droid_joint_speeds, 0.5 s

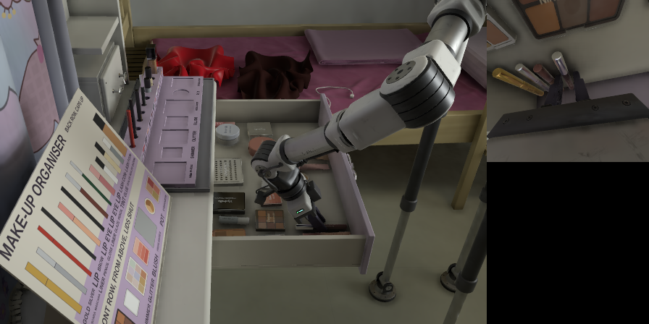R joints -53 82 134 99 84 77 147, 524 95 16, -56 11 -82, -19 -98 -1, 21. Torso joints 665. Base. Camera 884 899 804, -17 -80 -58, -98 20 2

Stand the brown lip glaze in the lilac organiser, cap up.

[0.00, -0.01, 0.00, -0.01, -0.01, 0.00, 0.01, 0.88, 0.000, 0.000, 0.000, 0.000]
